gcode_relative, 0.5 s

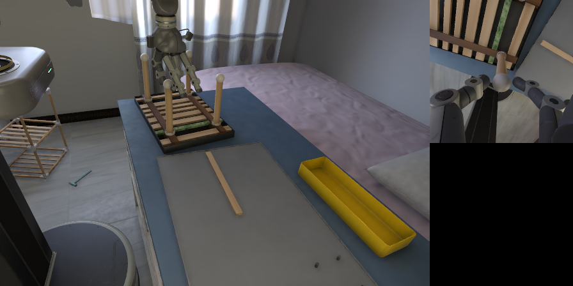R 487 162 1022, 0 0 -100, 47 -88 0, 41, tips 0 -33 176, 30 124 157, 0 31 178, -30 124 157. Base. Camera 406 -676 1366, 25 78 -57, 96 -25 7

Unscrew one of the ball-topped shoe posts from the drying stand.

G91 G1 X-0.4 Y0.5 Z-0.3 A0.1 B-0.2 C-58.9 S41.3
